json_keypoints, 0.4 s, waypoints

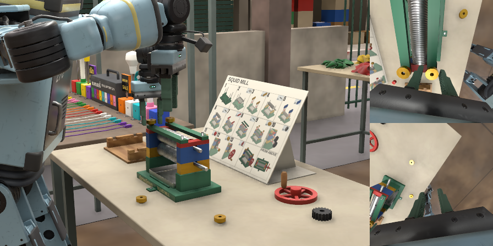R 397 -357 315, -1 0 -100, -26 -97 0, 30. L 333 68 183, 0 0 -100, -95 -30 0, 39. Base. Camera 421 -1522 544, 1 97 -23, 100 -1 -2
{"right": {"points": [398.1, -356.7, 435.0, 403.9, -332.7, 314.8, 390.7, -381.4, 315.1]}, "left": {"points": [333.1, 68.1, 302.7, 305.0, 59.2, 182.7, 361.1, 76.9, 182.7]}, "base": [0.0, 0.0, 0.000]}

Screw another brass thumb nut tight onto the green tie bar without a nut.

{"right": {"points": [397.7, -356.3, 434.7, 403.5, -332.3, 314.6, 390.4, -381.0, 314.8]}, "left": {"points": [332.9, 68.0, 302.3, 313.4, 45.9, 182.4, 352.4, 90.0, 182.3]}, "base": [-0.1, 0.0, 0.000]}
